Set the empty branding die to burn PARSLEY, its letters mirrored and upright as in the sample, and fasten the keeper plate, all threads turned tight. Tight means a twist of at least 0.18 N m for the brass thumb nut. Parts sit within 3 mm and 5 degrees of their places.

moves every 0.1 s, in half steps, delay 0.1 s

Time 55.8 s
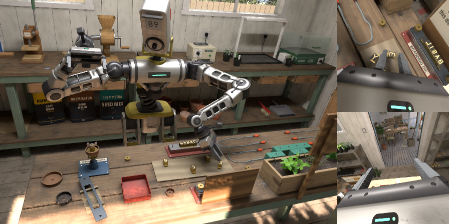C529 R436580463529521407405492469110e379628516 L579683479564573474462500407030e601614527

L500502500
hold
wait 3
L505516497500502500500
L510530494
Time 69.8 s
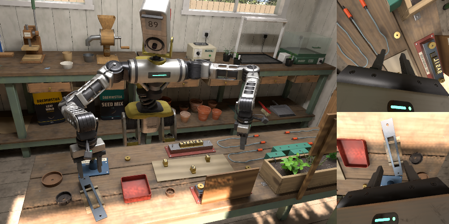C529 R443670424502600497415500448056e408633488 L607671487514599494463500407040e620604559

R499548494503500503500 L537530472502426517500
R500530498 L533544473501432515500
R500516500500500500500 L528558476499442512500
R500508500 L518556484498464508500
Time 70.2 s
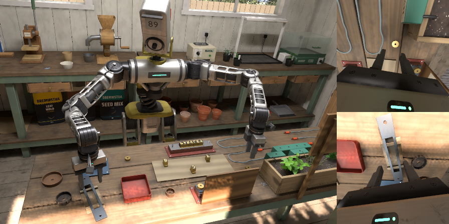C529 R443679423500600500415500448056e412636487 L614679481502600501517500401040e618608552

R500504500 L508542494497486503500
R500502500 L502526499
L502512500
L500504500
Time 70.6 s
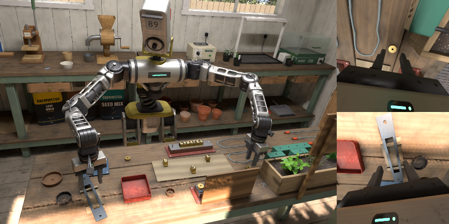C529 R443680423500600500415500448056e412637487 L616687479500600500528500404040e617613549

L500502500500500500500
hold
hold
hold
R498520500
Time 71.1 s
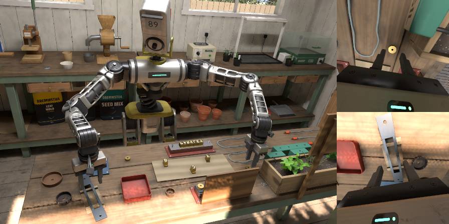C529 R443680423500600500415500448056e412637487 L616687479500600500528500404040e617613549

R499542498
R499554496
R501552496
R500544498
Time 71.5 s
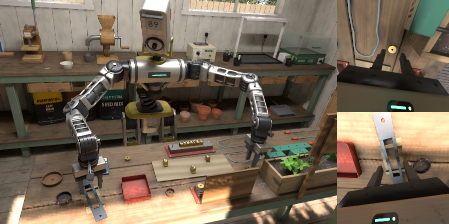C529 R443688422500600500415500448056e413639487 L616687479500600500528500404040e617613549

R500534500
R500518500
hold
hold
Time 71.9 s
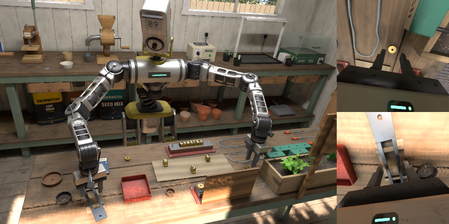C529 R443695422500600500415500448056e414641488 L616687479500600500528500404040e617613549

R500500500500500500474
hold
hold
hold
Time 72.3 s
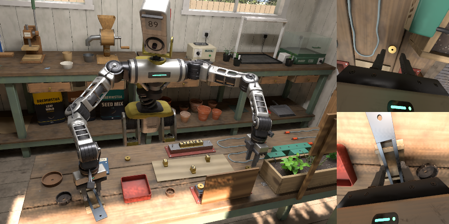C529 R443695422500600500415500448041e414641488 L616687479500600500528500404040e617613549

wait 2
R510472502500498500500
R525444506500494500500
R562434514500484500500
R598442527500474500500
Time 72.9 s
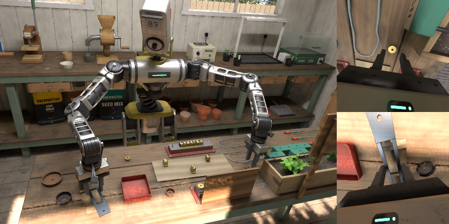C529 R447688423500600500417500445041e414640487 L616687479500600500528500404040e617613549

R617456537500470500500 L500500500
R621468544500468500500
R622478549500466500500
R619482554500466500500e553494484
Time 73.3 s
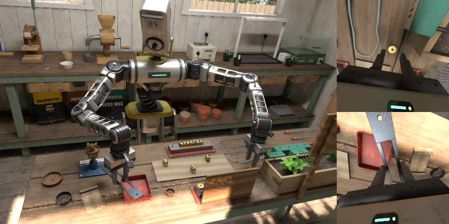C529 R473679432500600500432499427041e422639483 L616687479500600500528500404040e617613549

R615484562500466500500e549482483
R614488567500464498500e551480483
R610490575502464499500e555478486 Le499494498
R605492580502464500500e560486491
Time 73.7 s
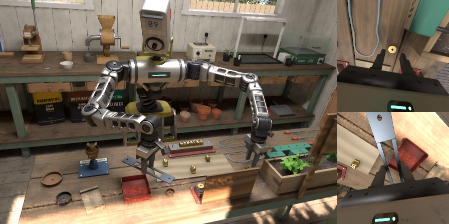C529 R498676446500600500455500411041e434636480 L616687479500600500528500404040e617613549

R601494585500464500500e561490496
R598498590500466498500e564486496
R591498595500466498500
R586500600500464500500
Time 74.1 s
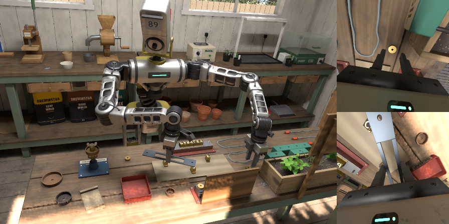C529 R520676466500600500480500402041e448633479 L616687479500600500528500404040e617612549

R580502605500464500500
R576504608500466500500
R571510611502466500500
R565514609502468499500
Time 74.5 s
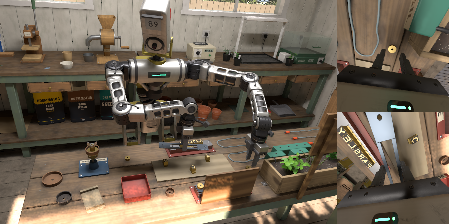C529 R537677490499600499507500400041e464633482 L616687479500600500528500404040e617612549

R553520599500472498500
R539524581500478500500
R522524548500488500500
R510520521500494498500
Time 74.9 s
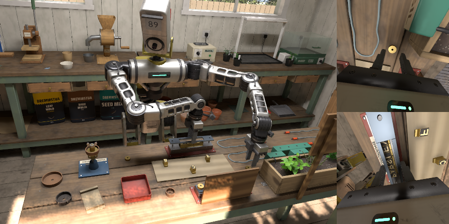C529 R547682510499600500526500404041e478635489 L616687479500600500528500404040e617612549

R503512505
R500504502
hold
hold
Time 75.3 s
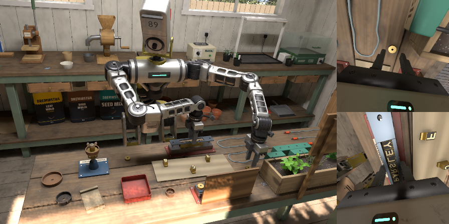C529 R548684511500600500528500404041e479637490 L616687479500600500528500404040e617612549

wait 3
R500502500
R500506500
R500508500
R500508500
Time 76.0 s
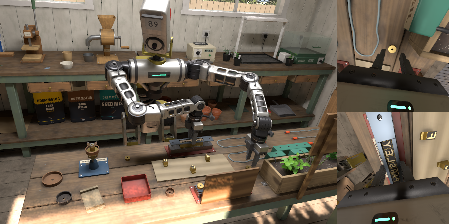C529 R548685511500600500528500404041e479637490 L616687479500600500528500404040e617612549

R500508500
R500508500
R500508500
R500510500
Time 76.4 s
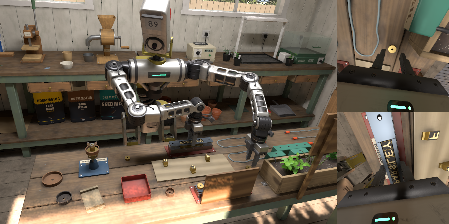C529 R548687511500600500528500404041e479638490 L616687479500600500528500404040e617612549

R500510500
R500508500
R500508500
R500508500
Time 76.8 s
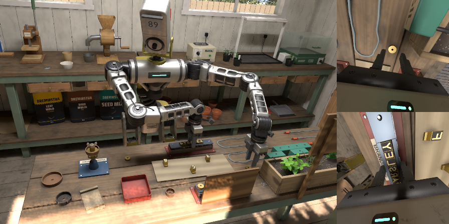C529 R548690511500600500528500404041e479639491 L616687479500600500528500404040e617612549

R500508500500500500513
hold
hold
hold
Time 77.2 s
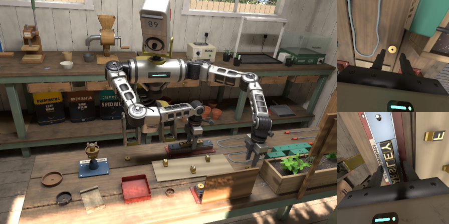C529 R548691511500600500528500404054e479640491 L616687479500600500528500404040e617612549

hold
hold
R498472500
R489442495500494500486e496480489
R462426485500480502500e472464471
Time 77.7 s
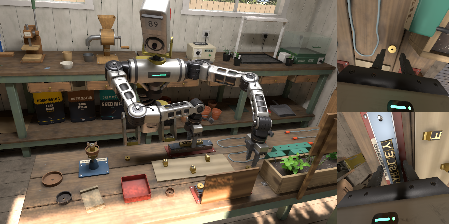C529 R548687511500600500528500404054e479639491 L616687479500600500528500404040e617612549

R432424476500464500500e445444454
R407436468500452500500e414438447
R390454462500442502500e394442453
R382472460501438502500e382462467
